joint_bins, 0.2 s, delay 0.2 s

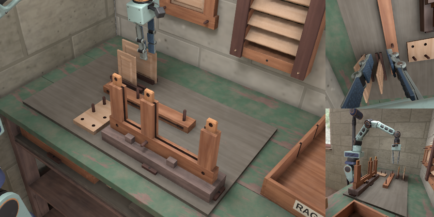R joints 50 50 33 71 -30 62 -89, 568 -329 229, 6 -6 -100, -97 25 -7, 36. Torso joints 440. Base. Camera -476 -742 878, 74 25 -62, 33 -94 2

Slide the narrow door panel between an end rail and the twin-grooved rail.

111 138 126 114 130 135 142 67 128 128 128 128
